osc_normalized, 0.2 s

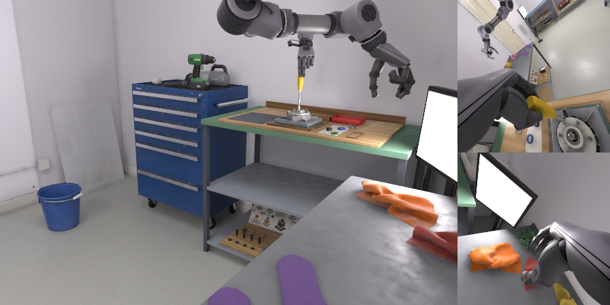R 380 -400 1120, 0 0 -100, 98 -18 0, 53, tips 15 13 124, 24 81 125, 5 81 126, -11 40 66, -27 38 59. L 411 377 1111, 3 -5 -100, 36 93 -4, 18, tips 14 -28 124, 22 -63 125, 5 -59 125, -12 -43 56, -28 -40 51. Base. Camera -215 -1330 1243, 15 95 -29, 99 -15 1

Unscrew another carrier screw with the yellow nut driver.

[0.000, 0.000, 0.000, 0.000, 0.000, 0.000, -0.10, 0.000, 0.000, 0.000, 0.000, 0.000, 0.000, 0.000, 0.000, 0.000, 0.000, 0.000, 0.000, 0.000, 0.000, 0.000, -0.007, 0.005, -0.017, 0.003, -0.014, -0.001, 0.92, 0.000, 0.000, 0.000, 0.000, 0.000, 0.000, 0.000, 0.000, 0.000, 0.000, 0.000, 0.000, 0.000, 0.000, 0.000, 0.000, 0.000, 0.000]
